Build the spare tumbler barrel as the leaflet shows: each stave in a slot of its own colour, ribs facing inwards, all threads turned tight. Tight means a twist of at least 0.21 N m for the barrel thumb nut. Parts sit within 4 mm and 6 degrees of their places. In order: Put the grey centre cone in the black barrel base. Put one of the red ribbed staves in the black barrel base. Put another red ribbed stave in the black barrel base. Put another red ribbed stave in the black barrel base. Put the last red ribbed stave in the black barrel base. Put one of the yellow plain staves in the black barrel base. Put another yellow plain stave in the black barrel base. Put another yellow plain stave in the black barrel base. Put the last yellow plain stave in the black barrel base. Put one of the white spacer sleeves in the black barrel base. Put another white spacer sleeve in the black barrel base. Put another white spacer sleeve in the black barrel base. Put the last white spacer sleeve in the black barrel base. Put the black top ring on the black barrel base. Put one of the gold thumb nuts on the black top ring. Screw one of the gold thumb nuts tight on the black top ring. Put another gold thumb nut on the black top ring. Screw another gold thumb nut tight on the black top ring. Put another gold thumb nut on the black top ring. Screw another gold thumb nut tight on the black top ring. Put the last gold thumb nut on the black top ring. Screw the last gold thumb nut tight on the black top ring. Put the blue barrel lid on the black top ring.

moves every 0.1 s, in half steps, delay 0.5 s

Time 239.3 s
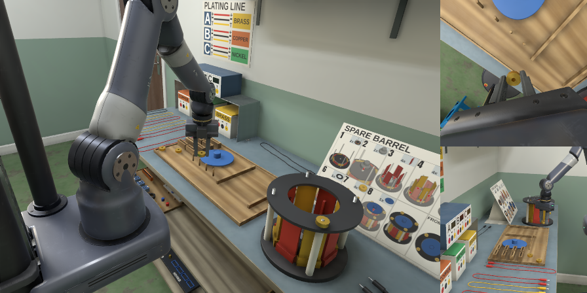C527 R489619461499600501600501509028e461496416

R571462401498442499500
R572462399498440499500
R572464399498440499500
R572470399498442499500
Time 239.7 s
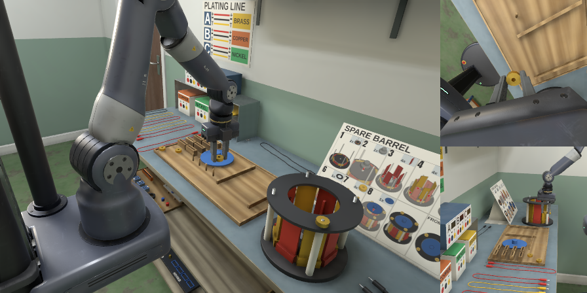C527 R504611439499600501586500551028e462491400

R570478402500444497500
R562492414500450497500
R551502428498456499500
R537508448498468499500
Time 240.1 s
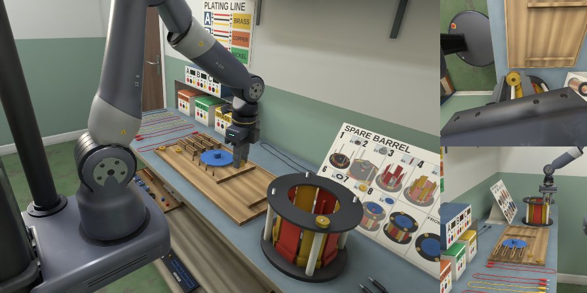C527 R519603418499600501556500583028e463488389

R526508464498480499500
R513504482498490499500
hold
hold
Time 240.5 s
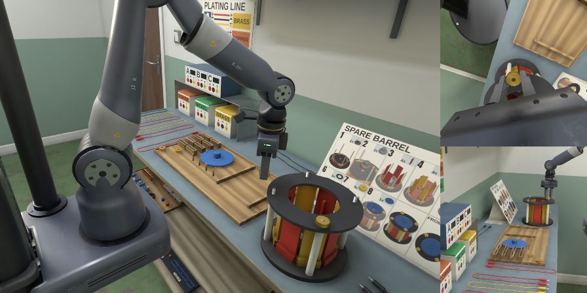C527 R532599399499600501520499598028e467489383

R500500500
hold
hold
hold
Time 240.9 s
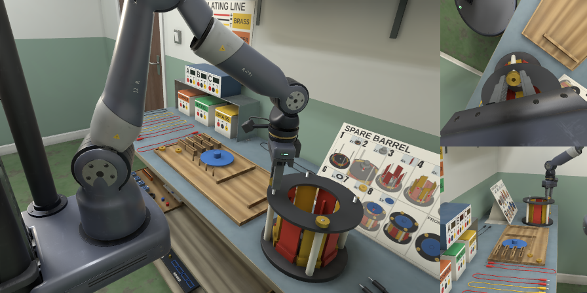C527 R537601392499600500506500600028e471490381

R499500502
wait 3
R498500499
R498504499
R498508499
